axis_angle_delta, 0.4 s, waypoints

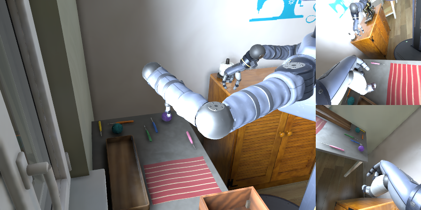R 420 -161 203, 0 -1 -100, 91 42 0, 17, tips 15 25 125, 15 69 125, 6 43 74, -10 40 66, -22 39 60. L 450 320 283, 0 0 -100, 0 100 0, 28, tips 15 -17 124, 15 -76 125, 6 -44 75, -10 -40 66, -21 -39 60. Base. Camera -63 1075 842, 53 -68 -50, -79 -61 -1

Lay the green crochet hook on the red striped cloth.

right position: 0.0 0.0 0.0; gripper: 1.7; thumb: 0.0 0.0 -0.1; index: 0.0 0.0 0.0; middle: 0.0 0.0 0.0; ring: 0.0 0.0 0.1; little: 0.0 0.0 0.0
left position: 0.0 0.0 0.0; gripper: 2.8; thumb: 0.0 0.1 0.0; index: 0.0 0.0 0.0; middle: 0.0 0.0 0.0; ring: 0.0 0.0 -0.1; little: 0.0 0.0 0.0
base: 8.9 -0.3 -3.7
